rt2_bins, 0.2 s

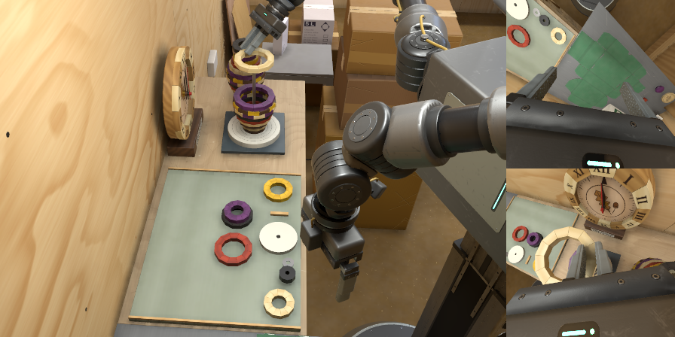R 278 -744 305, 71 8 -70, 11 -99 0, 17. L 453 60 395, 0 0 -100, 0 100 0, 110. Base. Camera 741 461 1091, -26 -66 -70, -93 37 0

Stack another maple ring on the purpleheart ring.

0 125 121 122 128 128 128 255 128 128 128 128 128 128 0 128 128 128
